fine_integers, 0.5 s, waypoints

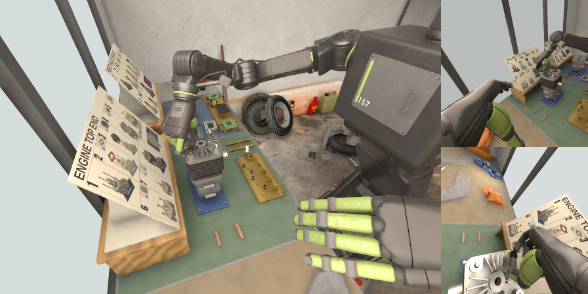R 579 -119 250, -5 -1 -100, 64 77 -4, 6, tips 18 31 107, 18 60 109, 6 45 63, -10 42 56, -22 42 51. L 411 231 359, 4 -51 -86, -88 38 -27, 96, tips 8 30 114, 22 -117 119, 4 -118 124, -14 -119 117, -38 -123 85. Base. Camera 610 320 623, -20 -73 -65, -95 30 -4
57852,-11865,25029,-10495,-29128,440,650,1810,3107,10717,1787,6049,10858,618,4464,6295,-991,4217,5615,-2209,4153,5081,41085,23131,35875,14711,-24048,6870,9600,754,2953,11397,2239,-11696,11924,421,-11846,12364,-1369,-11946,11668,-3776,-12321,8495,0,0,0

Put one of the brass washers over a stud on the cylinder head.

57859,-11924,24123,-10502,-29126,451,0,1611,4008,10216,1958,5051,10320,618,4466,6287,-991,4316,5515,-2176,4156,5069,41077,23129,35878,14714,-24056,6862,9600,800,2970,11410,2220,-11745,11891,425,-11843,12369,-1375,-11990,11704,-3748,-12382,8496,3,-4,0
